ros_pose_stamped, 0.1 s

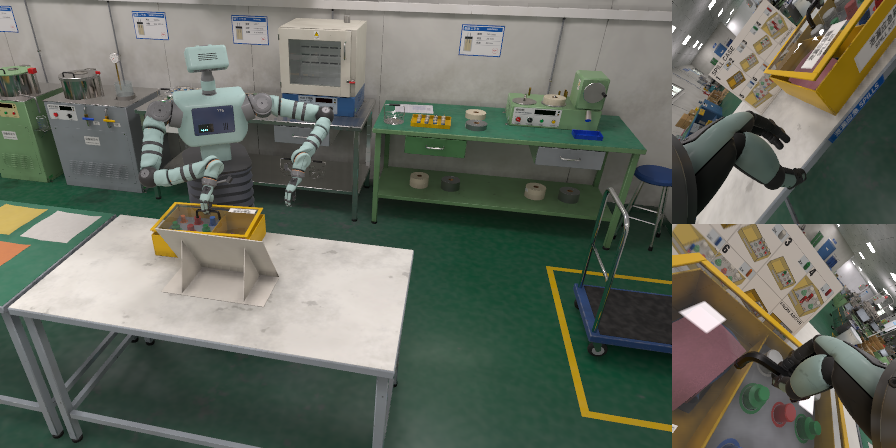R 410 -96 162, 0 0 -100, 79 -61 0, 0, tips 13 37 102, 18 42 104, 7 42 103. L 387 278 141, 0 0 -100, -78 62 0, 40, tips 12 -13 104, 18 -66 105, 3 -66 105. Base. Camera 2422 -199 1232, -82 28 -50, 32 95 1
right_pose: {position: {x: 0.4097, y: -0.0957, z: 0.1624}, orientation: {x: -0.898, y: -0.439, z: 0.002, w: 0.000}}
right_gripper: {position: 0.0000}
right_thumb: {thumb_x: 0.0127, thumb_y: 0.0369, thumb_z: 0.1024}
right_index: {index_x: 0.0177, index_y: 0.0421, index_z: 0.1038}
right_middle: {middle_x: 0.0066, middle_y: 0.0418, middle_z: 0.1029}
left_pose: {position: {x: 0.3871, y: 0.2782, z: 0.1412}, orientation: {x: -0.435, y: 0.900, z: -0.002, w: 0.000}}
left_gripper: {position: 0.0398}
left_thumb: {thumb_x: 0.0125, thumb_y: -0.0134, thumb_z: 0.1041}
left_index: {index_x: 0.0180, index_y: -0.0657, index_z: 0.1051}
left_middle: {middle_x: 0.0034, middle_y: -0.0658, middle_z: 0.1049}
base: {forward: 0.0000, left: 0.0000, turn_left: 0.000}

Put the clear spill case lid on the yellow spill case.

right_pose: {position: {x: 0.4102, y: -0.0955, z: 0.1589}, orientation: {x: -0.902, y: -0.431, z: 0.002, w: 0.000}}
right_thumb: {thumb_x: 0.0178, thumb_y: 0.0649, thumb_z: 0.0854}
right_index: {index_x: 0.0156, index_y: 0.0195, index_z: 0.0899}
right_middle: {middle_x: 0.0043, middle_y: 0.0336, middle_z: 0.0986}
left_pose: {position: {x: 0.3869, y: 0.2781, z: 0.1413}, orientation: {x: -0.435, y: 0.900, z: -0.001, w: 0.001}}
left_gripper: {position: 0.0400}
left_thumb: {thumb_x: 0.0126, thumb_y: -0.0132, thumb_z: 0.1041}
left_index: {index_x: 0.0180, index_y: -0.0658, index_z: 0.1050}
left_middle: {middle_x: 0.0035, middle_y: -0.0659, middle_z: 0.1049}
base: {forward: 0.0001, left: 0.0000, turn_left: 0.000}
